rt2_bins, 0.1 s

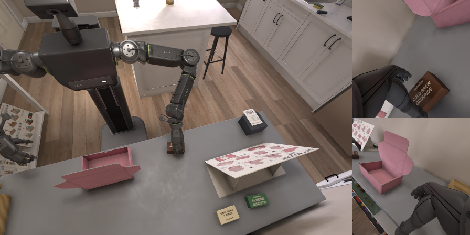R 357 -298 984, -10 36 -93, 97 24 0, 77, tips 13 -5 105, 17 84 105, 3 84 106, -11 84 102, -23 84 88. L 469 350 890, 5 17 -98, -95 30 0, 81, tips 12 8 104, 18 -87 105, 3 -86 105, -11 -87 102, -24 -86 87. Base. Camera 787 193 1689, -50 22 -84, 30 95 7

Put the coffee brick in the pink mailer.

0 128 128 128 128 128 128 12 128 128 128 128 128 128 128 128 128 128 128 128 128 128 128 129 128 120 128 128 128 0 128 128 128 128 128 128 128 128 128 128 128 128 128 128 128 128 128 128
